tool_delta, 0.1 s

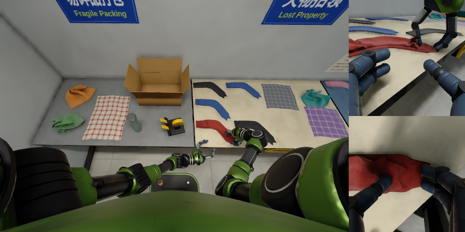R 394 927 309, -5 100 7, 61 9 -79, 39, tips 0 -29 145, 12 27 147, -12 27 146. L 231 901 254, 74 9 67, 67 0 -74, 46, tips 0 32 145, 12 -31 147, -12 -31 146. Base. Head 0 62. Camera 1747, 0 88 47, 100 0 0

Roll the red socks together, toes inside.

R499498502500500500491t500504500i500496500m500496500 L500500500500500500501t500500500i500500500m500500500 B500500500 E501500
